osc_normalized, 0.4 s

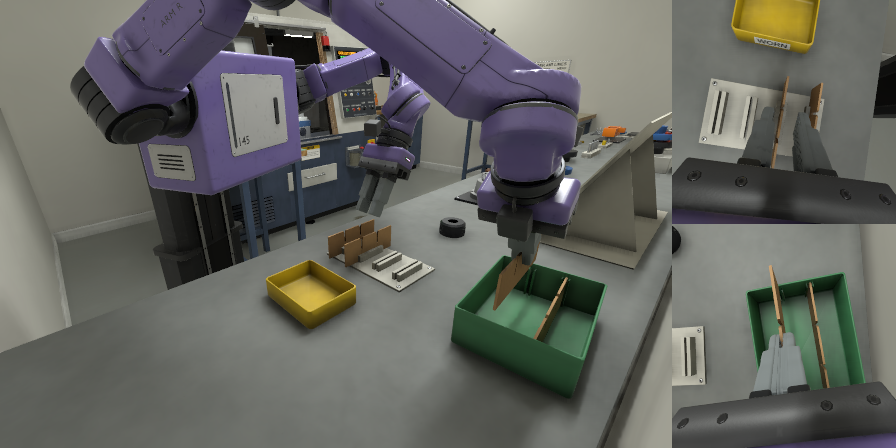R 638 -120 979, 16 46 -87, 95 -32 0, 2. L 375 -6 973, -20 -44 -88, -91 41 0, 24. Base. Camera 574 -590 1196, -39 84 -38, 91 41 -3

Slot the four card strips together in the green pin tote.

[0.006, 0.005, -0.049, -0.010, 0.010, 0.000, 1.00, 0.001, -0.001, -0.040, 0.000, 0.000, 0.000, 0.49, 0.000, 0.000, 0.000]
